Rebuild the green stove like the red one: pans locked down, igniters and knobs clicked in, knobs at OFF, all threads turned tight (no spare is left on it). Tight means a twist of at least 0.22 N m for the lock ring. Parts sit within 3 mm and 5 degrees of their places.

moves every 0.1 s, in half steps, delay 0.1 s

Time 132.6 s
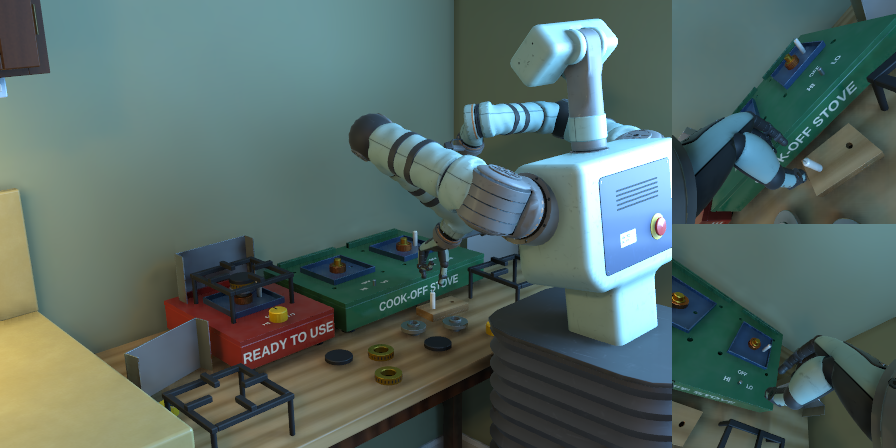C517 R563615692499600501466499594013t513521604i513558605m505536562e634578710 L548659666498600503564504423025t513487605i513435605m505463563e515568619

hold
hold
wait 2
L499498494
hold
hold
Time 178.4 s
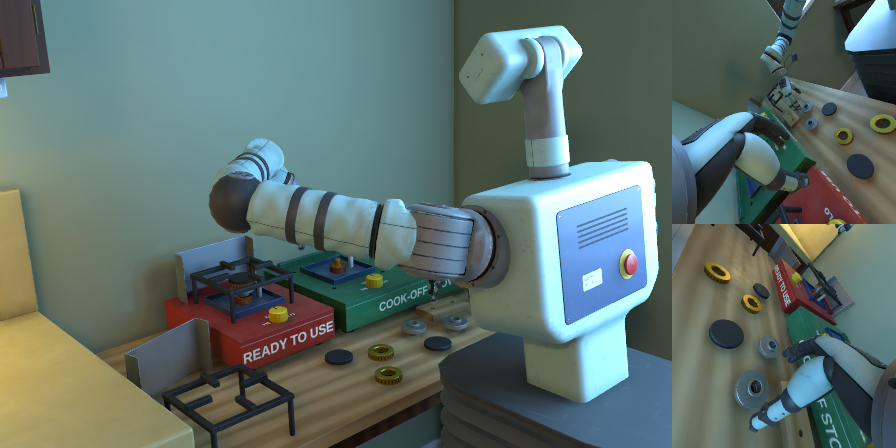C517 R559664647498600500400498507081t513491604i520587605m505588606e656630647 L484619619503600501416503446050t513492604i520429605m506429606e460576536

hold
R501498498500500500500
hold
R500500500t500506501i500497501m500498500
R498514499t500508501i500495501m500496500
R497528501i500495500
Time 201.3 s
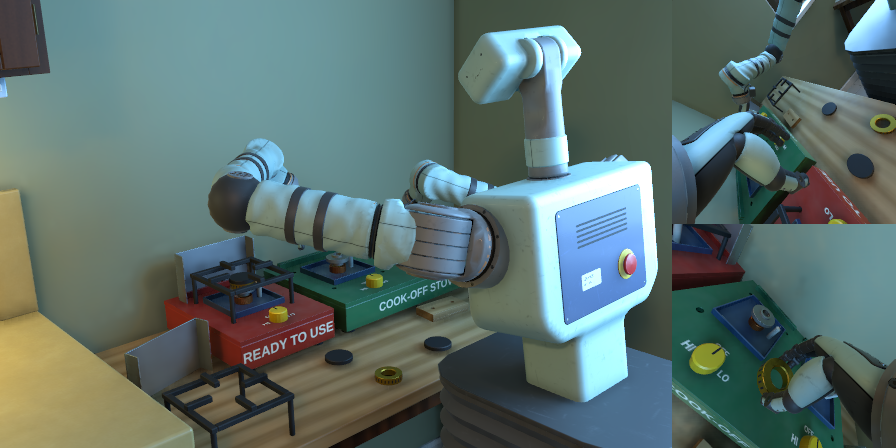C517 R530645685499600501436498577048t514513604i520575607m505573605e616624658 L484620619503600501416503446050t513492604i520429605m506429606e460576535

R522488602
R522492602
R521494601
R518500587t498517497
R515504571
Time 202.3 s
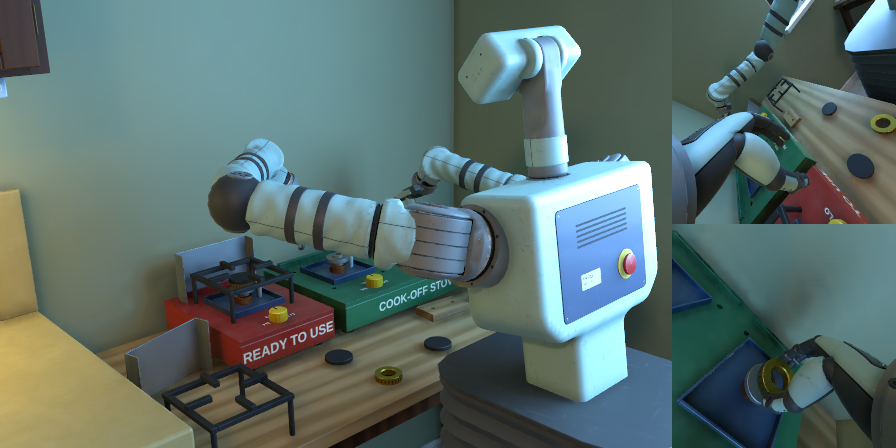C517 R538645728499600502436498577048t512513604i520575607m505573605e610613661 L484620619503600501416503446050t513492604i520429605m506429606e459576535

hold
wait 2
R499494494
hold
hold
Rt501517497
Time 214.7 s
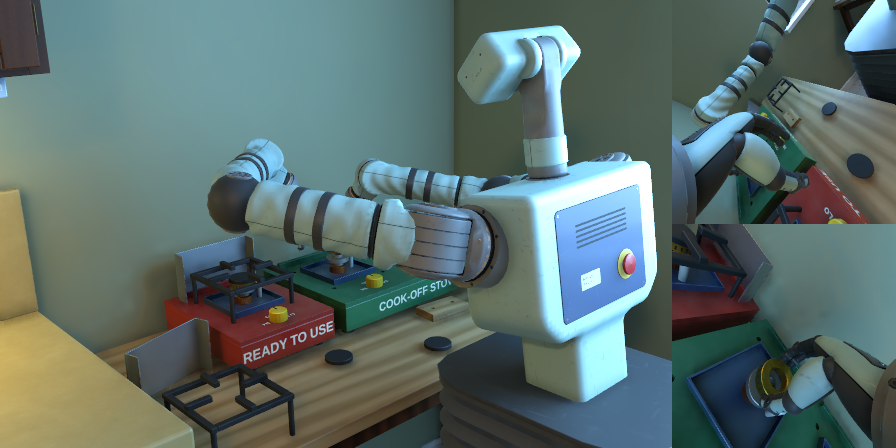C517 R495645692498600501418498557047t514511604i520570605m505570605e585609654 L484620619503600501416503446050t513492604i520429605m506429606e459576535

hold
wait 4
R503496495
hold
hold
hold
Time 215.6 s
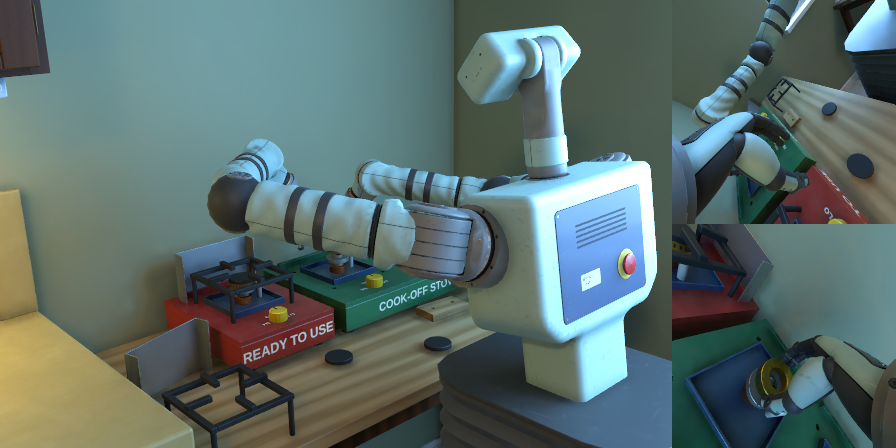C517 R494646692498600501418497557047t514511604i520570605m505570605e585610653 L484620619503600501416503446050t513492604i520429605m506429606e459576535

R504502501497500501500
R506508502496500502500
R506508499
R504506498
R504502498
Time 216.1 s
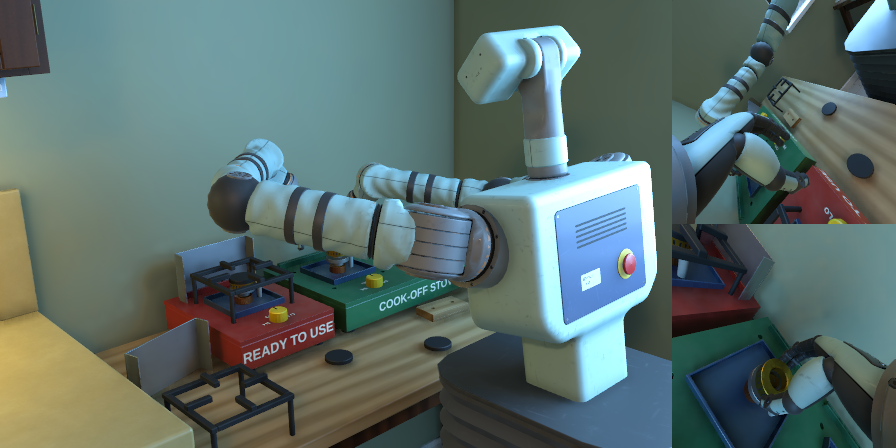C517 R495648692497600499418498557047t514511604i520570605m505570605e585610653 L484620619503600501416503446050t513492604i520429605m506429606e459576535

R504498498
R502500497
R502502497
hold
hold
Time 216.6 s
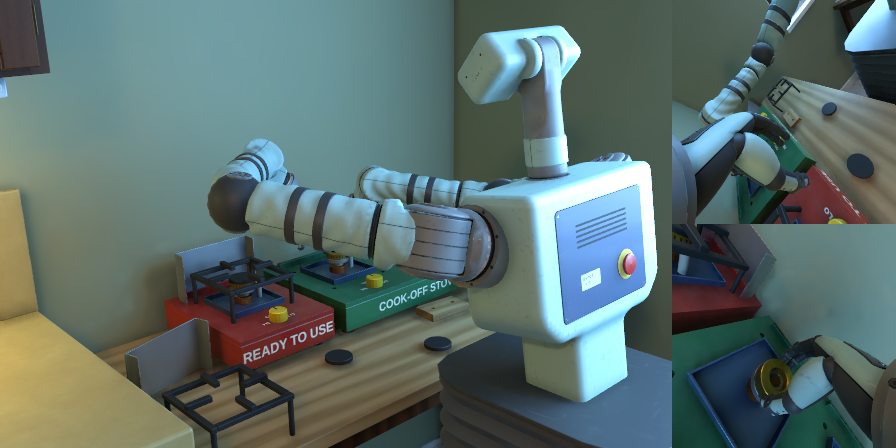C517 R495649692497600499418498557047t514511604i520570605m505570605e585611653 L484620619503600501416503446050t513492604i520429605m506429606e459576535

R503496499t500515498i499493500m500492499
Rt500505500i499497500m500497500
Rt500499500i500501500m500501500
R502494497t500499500i500501500m500501500
R504480498t500499500i500502500m500502500
R506466495500498500500t500498500i500502500m500502500
R517460478500492500500t500493500i500506500m500505500
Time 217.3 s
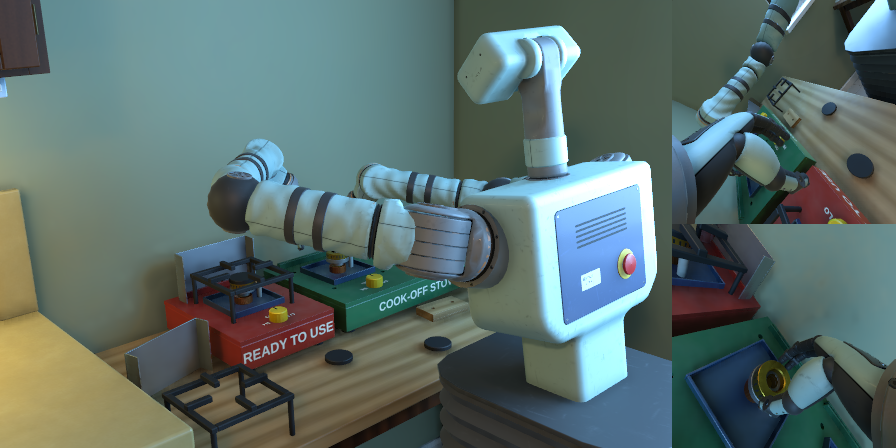C517 R495647692497600499418498557052t514508605i520573605m505572605e585611653 L484620619503600501416503446050t513492604i520429605m506429606e459576535

R533462459500482500500t500488500i500510500m500510500e540498523
R549474439500474500500t499485499i500514499m500515500
R561488425498470499500t499488499i500511499
R564496420498468499500i500505499
R562502419498466499500
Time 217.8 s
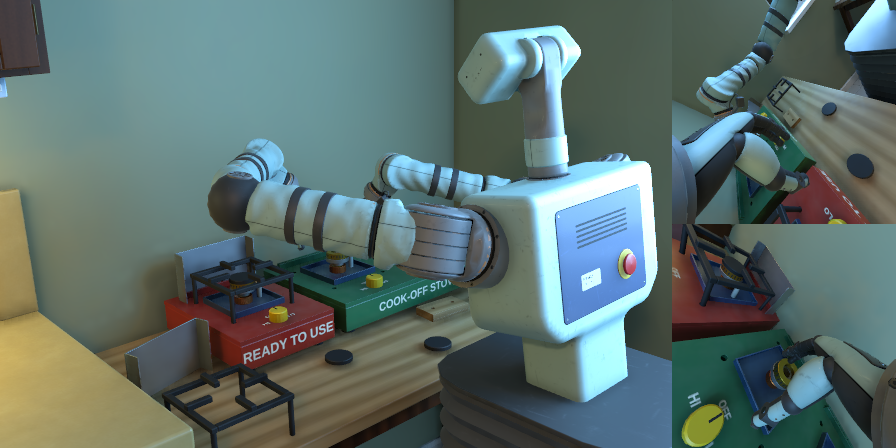C517 R506641677497600499408497539081t513492604i520589604m505588606e599612659 L484620619503600501416503446050t513492604i520429605m506429606e459576535

R561508418498466499500
R562510419499466497500
R562514419499466497500
R561516421498466499500i500504499
R561520421498466499500
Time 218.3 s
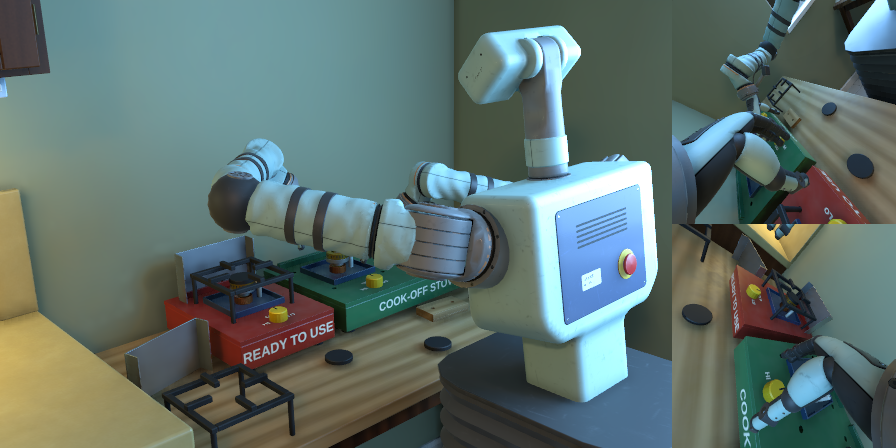C517 R522644655498600499400498508081t513491604i520584606m505589606e616617661 L484620619503600501416503446050t513492604i520429605m506429606e459576535

R560524420500466500500
R558530421500468500500
R557534423498468499500e540530484
R555542426498468499500
R551550433498468499500
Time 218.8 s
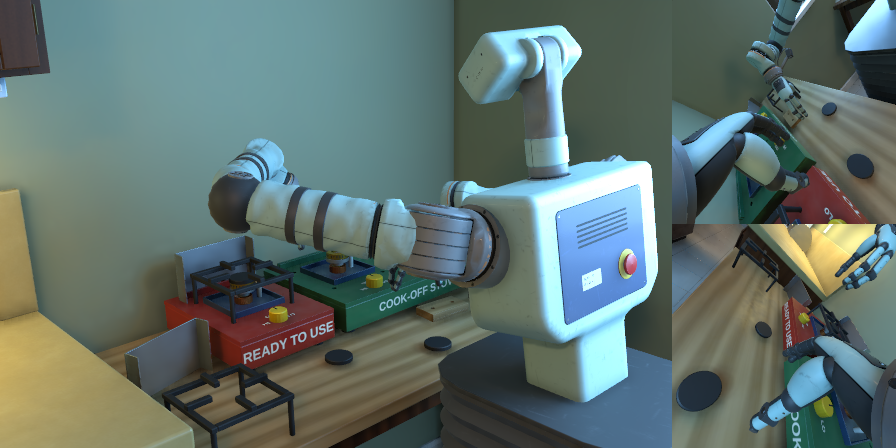C517 R538652634497600499403497478081t513491604i520588605m505589606e630623658 L484619619503600501416503446050t513492604i520429605m506429606e460576535

R540554448498474499500
R528554463500480500500
R515544479500486500500
R507530490500490500500
R502514497
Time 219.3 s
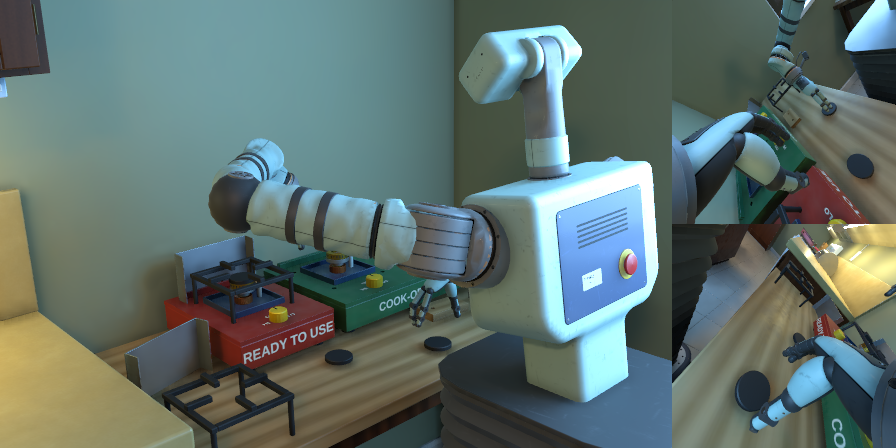C517 R546666623498600499409497459081t513491604i520588605m505589606e637632652 L484620619503600501416503446050t513492604i520429605m506429606e460576536

hold
R501498498
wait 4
R500496500
hold
hold
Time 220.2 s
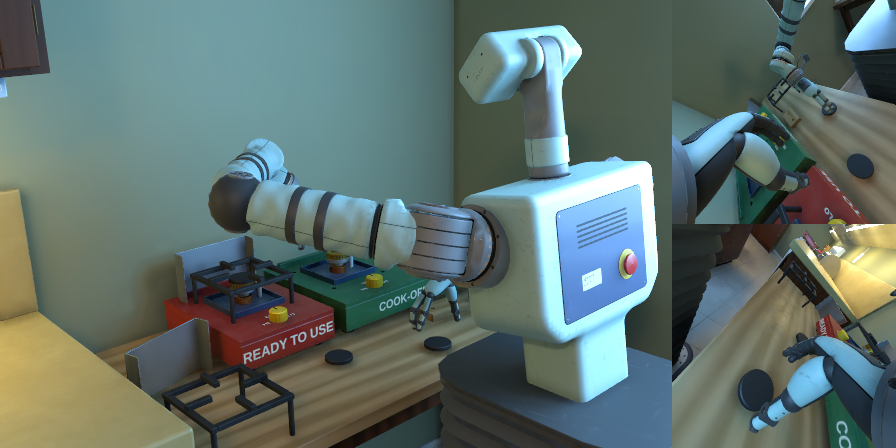C517 R546667623498600499410497458081t513491604i520588605m505589606e638633652 L484620619503600501416503446050t513492604i520429605m506429606e460576536

R501498498
hold
R502506497t500508501i500495501m500496500
R503522495
R504534498i500495501m500496500
R503538499t500504500i500496500m500496500
R502534497501500498500t500504500m500496500e501524481
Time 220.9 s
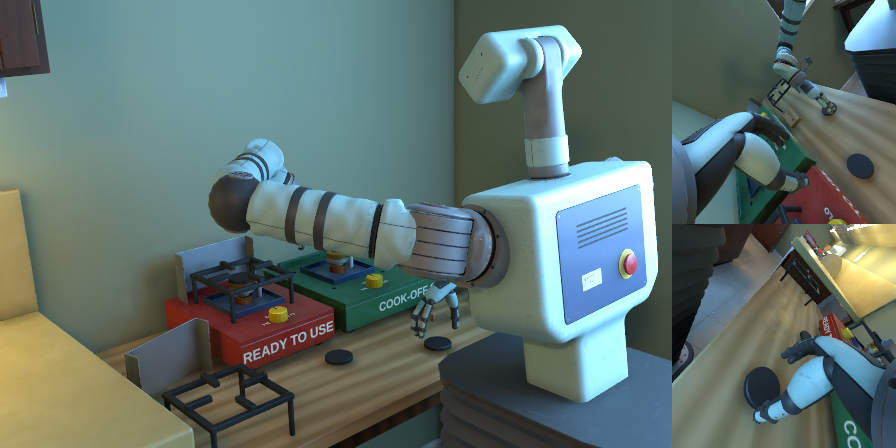C517 R546672623498600499409497458073t513498605i520583606m505585605e639635650 L484620619503600501416503446050t513492604i520429605m506429606e460576536

R501526498t500504500i500497500m500496500e498520484
R501514498t500504500i500497500m500495500e500510493
Rt500504500i500497500m500495500
R501498498t500504500i500497500m500495500
Rt500504500i500497500m500495500
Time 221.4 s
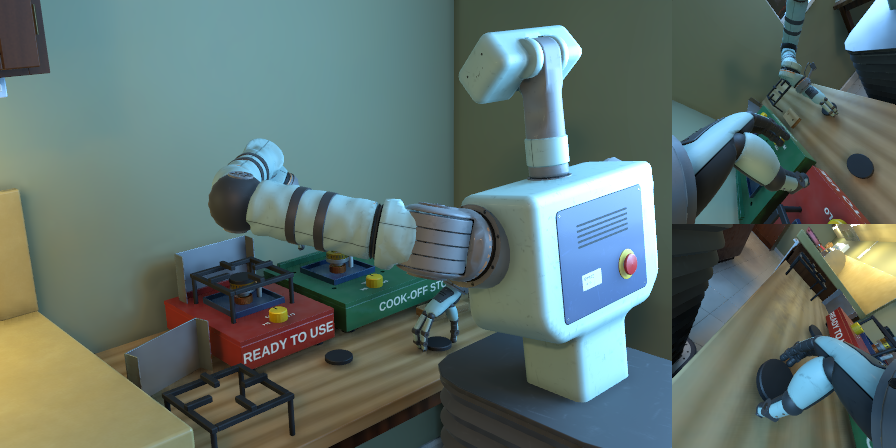C517 R546679623498600499409498458062t513503605i520578606m505578605e639639647 L484620619503600501416503446050t513492604i520429605m506429606e460576536

Rt500504500i500497500m500495500
Rt500504500i500497500m500495500
Rt500499500i500497500m500498500
Ri500497500m500501500
Rm500501500
Ri500497500
R501498498t500506500i500499500m500496500
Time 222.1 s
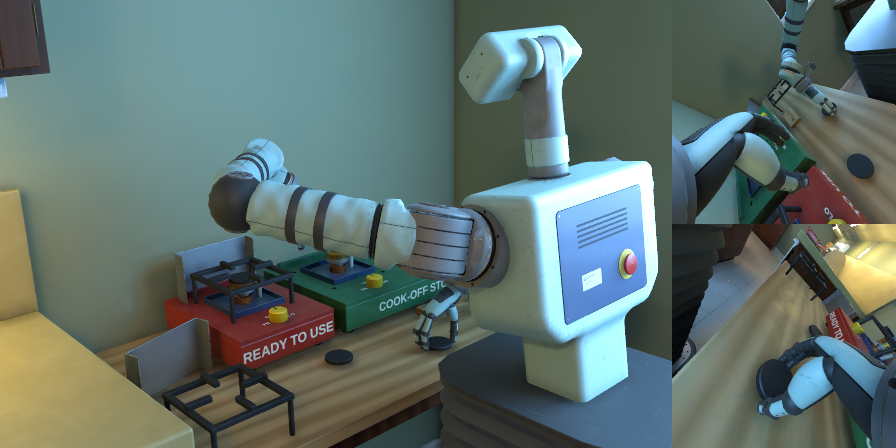C517 R546679623498600499409498458055t513505605i520572606m505574606e639639647 L484620619503600501416503446050t513492604i520429605m506429606e460576536

Rt501514499i500495500m500492499
Rt501520498i499492499m500490498
hold
Rt501520497i499490499m500489498
R501492498
R501484498
R501470503500504500500
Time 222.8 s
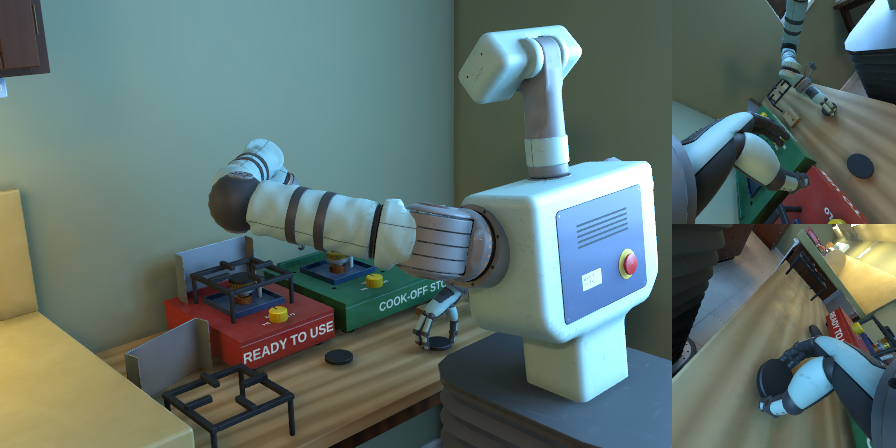C517 R546679623498600499409498458051t513508604i520571605m505572605e639639647 L484620619503600501416503446050t513492604i520429605m506429606e460576536

R501456506500508500500
R499442516500510500500
R496430534500516500500
R496428553500520500500
R494432569499522502500
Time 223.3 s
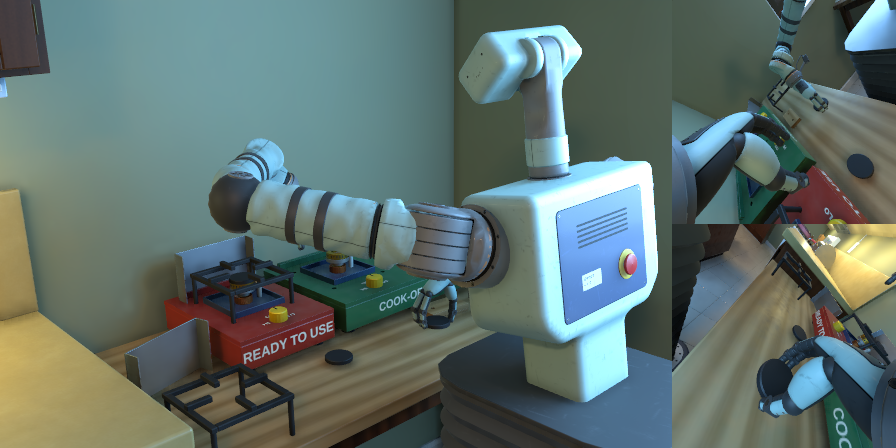C517 R546666628499600499406498466051t513508604i520571605m505572605e639632652 L484620619503600501416503446050t513492604i520429605m506429606e460576536

R494438580499524502500
R492446589502526501500
R493454592503526499500e495472514
R492460594500528500500
R491464595500528500500
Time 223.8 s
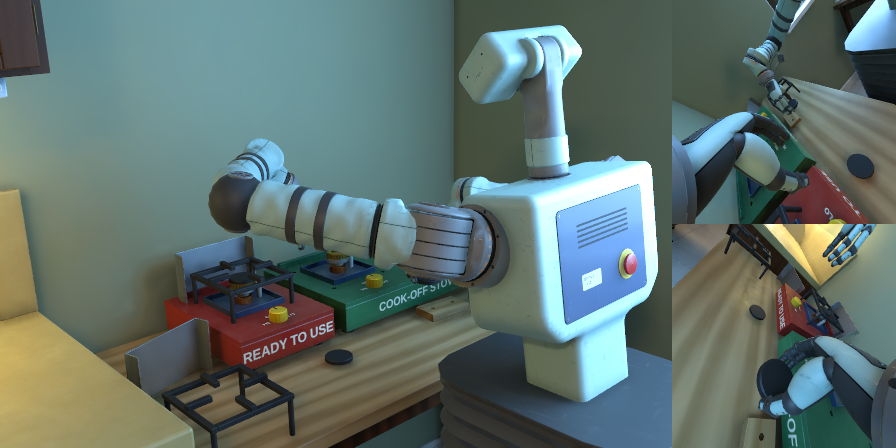C517 R544651651498600499401498488051t513508604i520571605m505572605e640620658 L484620619503600501416503446050t513492604i520429605m506429606e460576536

R492466596502526501500
R492470596503526499500
R491474598503528499500
R491478598502528501500t499520497
R491482598502528501500
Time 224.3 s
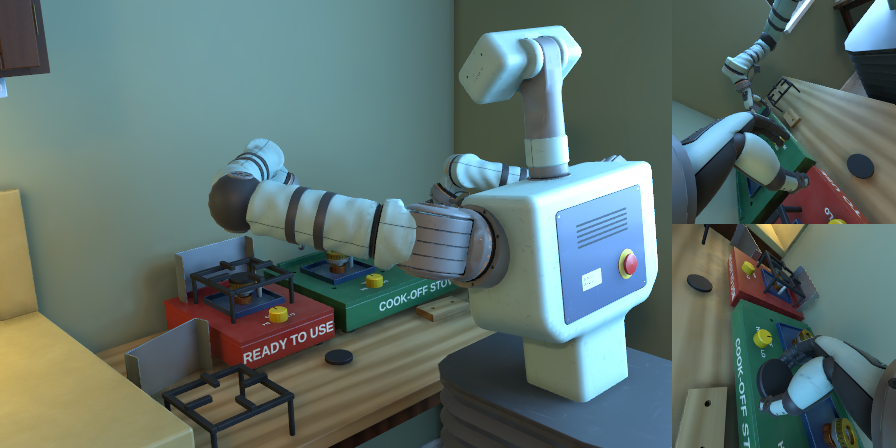C517 R542643679498600500401498515051t513508604i520571605m505572605e636613661 L484620619503600501416503446050t513492604i520429605m506429606e460576535

R490486600503528499500
R490488600503526499500
R490490600503526499500
R490494600503528499500
R493498592503526499500t502520497
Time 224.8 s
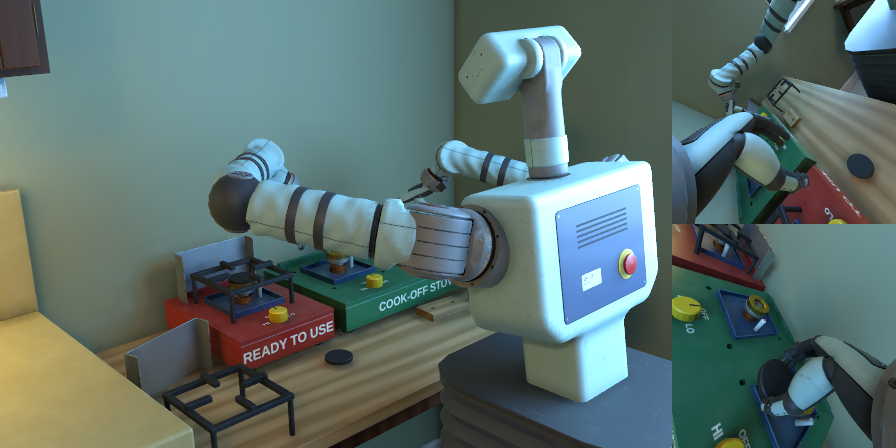C517 R539640707498600500408498539051t512508604i520571605m505572605e625610663 L484620619503600501416503446050t513492604i520429605m506429606e459576535

R492504579503522499500
R494510559503518499500
R498514535503512499500
R499510516503506499500
R501504503
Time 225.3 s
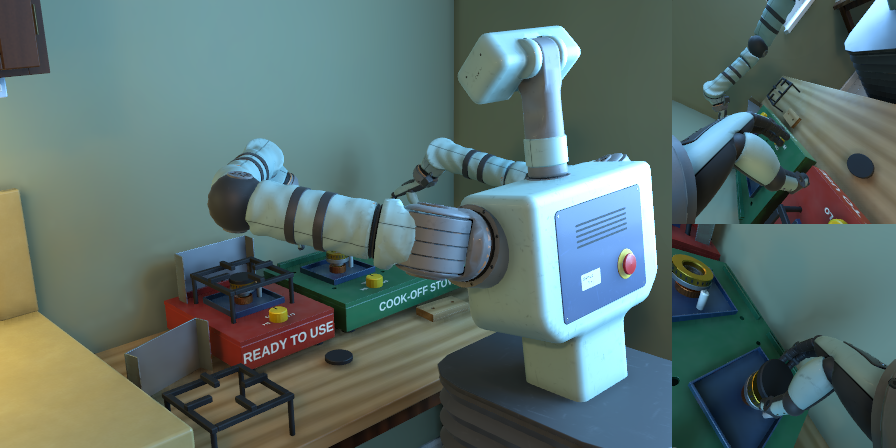C517 R537642727498600500417498556051t512508604i520571605m505572605e610606663 L484620619503600501416503446050t513492604i520429605m506429606e459576535

hold
R501496496503500499500
hold
hold
hold
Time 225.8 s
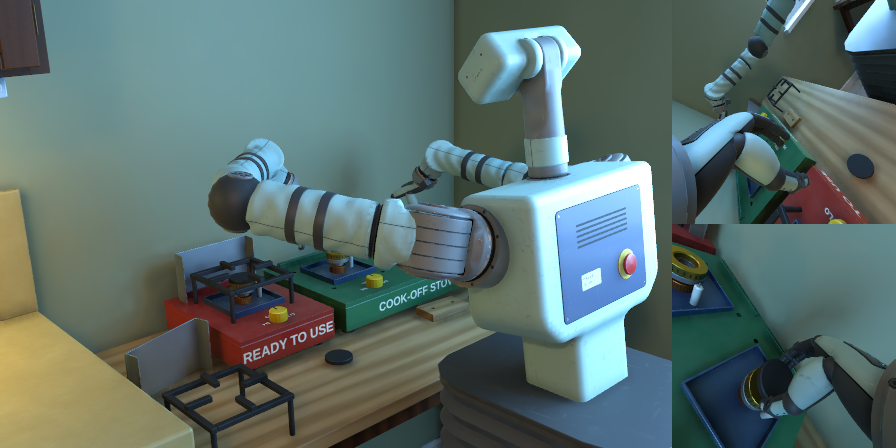C517 R537643728498600501418498557051t512508604i520571605m505572605e609606663 L484620619503600501416503446050t513492604i520429605m506429606e459576535

hold
R502496494
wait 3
R502500497
R502506497497500501500
R502510497
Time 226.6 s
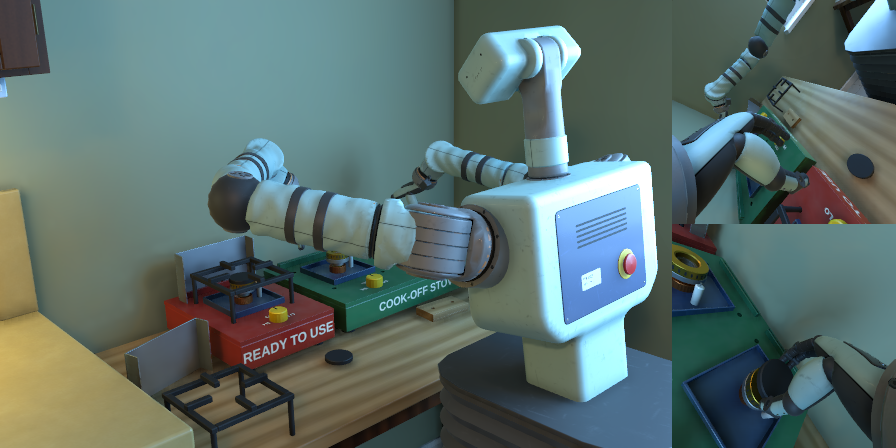C517 R537644728498600501418498557051t512508604i520571605m505572605e610607663 L484620619503600501416503446050t513492604i520429605m506429606e459576535

R501508496
hold
R502498497
R502500497
R502502497
